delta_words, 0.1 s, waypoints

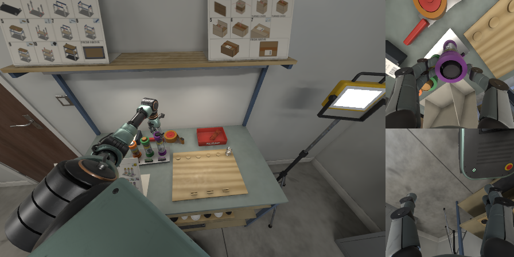R 242 1058 -225, 11 99 9, -79 4 61, 126, tips 0 -75 146, 12 74 147, -12 74 147. L -236 626 604, 0 100 -1, 76 -1 -64, 50, tips 0 38 145, 12 -29 147, -12 -30 146. Base. Head 35 43. Camera 1699, 0 69 73, 100 0 0

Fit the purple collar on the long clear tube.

R right 1 tipaway 0i500500500 L down 2 tipaway 0 close 14t500472492i500523493m500524493 B500500500 E499500
